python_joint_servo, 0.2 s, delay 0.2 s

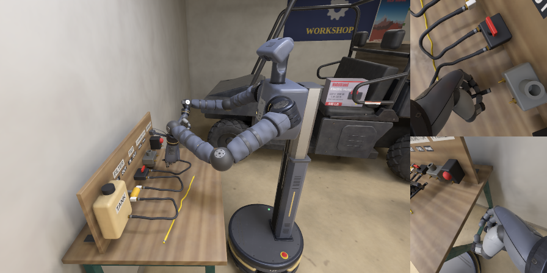R joints 47 44 -38 74 91 -79 22, 566 -233 75, -47 60 -64, 88 24 -42, 10, tips 17 29 107, 17 65 108, 7 44 74, -10 40 66, -21 39 60. L joints 62 27 -61 82 57 -93 146, 621 115 63, 24 -61 -76, 4 -77 63, 0, tips 18 -36 107, 19 -55 109, 6 -46 62, -10 -43 56, -22 -42 51. Torso joints 741. Base. Camera 375 1025 655, 4 -90 -44, -100 -3 -2
right.servo_j([0.816, 0.761, -0.660, 1.293, 1.593, -1.383, 0.384])
right.gripper.move(0.010)
right.move_thumb(0.017, 0.029, 0.107)
right.move_index(0.017, 0.065, 0.108)
right.move_middle(0.007, 0.044, 0.074)
right.move_ring(-0.010, 0.040, 0.066)
right.move_little(-0.021, 0.039, 0.060)
left.servo_j([1.081, 0.470, -1.066, 1.436, 0.992, -1.628, 2.550])
left.gripper.move(0.000)
left.move_thumb(0.018, -0.036, 0.107)
left.move_index(0.019, -0.055, 0.109)
left.move_middle(0.006, -0.046, 0.062)
left.move_ring(-0.010, -0.043, 0.056)
left.move_little(-0.022, -0.042, 0.051)
torso.move(0.741)
base.move(0.000, 0.000, 0.000)

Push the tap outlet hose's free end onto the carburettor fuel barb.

right.servo_j([0.818, 0.762, -0.660, 1.295, 1.593, -1.385, 0.387])
right.gripper.move(0.011)
right.move_index(0.017, 0.066, 0.108)
right.move_little(-0.021, 0.039, 0.059)
left.servo_j([1.098, 0.449, -1.059, 1.364, 0.991, -1.613, 2.543])
left.move_thumb(0.019, -0.050, 0.099)
left.move_index(0.022, -0.040, 0.099)
left.move_middle(0.006, -0.046, 0.061)
left.move_ring(-0.011, -0.044, 0.055)
left.move_little(-0.022, -0.043, 0.050)
torso.move(0.740)
